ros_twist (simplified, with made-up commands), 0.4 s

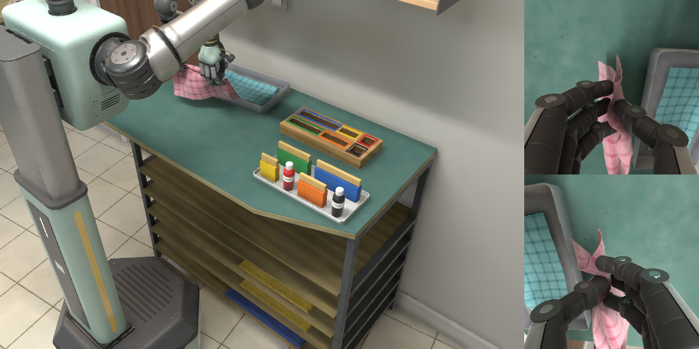R 506 -47 152, 10 0 -99, -99 -10 -10, 0, tips 0 -13 144, 23 -6 144, 0 5 148, -23 -4 143. L 486 124 155, 10 2 -100, 99 11 10, 0, tips 0 11 145, 23 -7 144, 0 -6 149, -23 4 143. Base. Camera -532 -1175 1016, 57 51 -64, 66 -75 -1

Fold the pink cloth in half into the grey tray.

right_twist: {linear: {x: 0.153, y: -0.057, z: -0.061}, angular: {x: 0.03, y: -0.14, z: 0.05}}
right_gripper: {position: 0.000}
right_thumb: {thumb_x: 0.000, thumb_y: 0.000, thumb_z: 0.000}
right_index: {index_x: 0.000, index_y: 0.000, index_z: 0.000}
right_middle: {middle_x: 0.000, middle_y: 0.000, middle_z: 0.000}
right_ring: {ring_x: 0.000, ring_y: 0.000, ring_z: 0.000}
left_twist: {linear: {x: 0.150, y: -0.059, z: -0.060}, angular: {x: 0.01, y: -0.12, z: 0.04}}
left_gripper: {position: 0.000}
left_thumb: {thumb_x: 0.000, thumb_y: 0.000, thumb_z: 0.000}
left_index: {index_x: 0.000, index_y: 0.000, index_z: 0.000}
left_middle: {middle_x: 0.000, middle_y: 0.000, middle_z: 0.000}
left_ring: {ring_x: 0.000, ring_y: 0.003, ring_z: -0.001}
cmd_vel: {linear: {x: 0.000, y: 0.000}, angular: {z: 0.000}}
